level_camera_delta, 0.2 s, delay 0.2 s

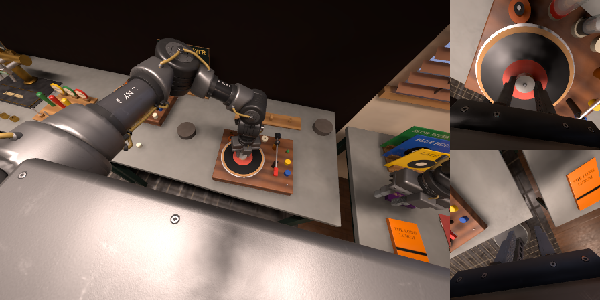R 490 498 116, -1 100 0, 85 0 -52, 38. L 81 645 341, -1 100 0, 99 1 11, 36. Base. Camera 751, 0 87 49, 100 0 0

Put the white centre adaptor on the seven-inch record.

R500500500 L500505500500500500464 B500500500
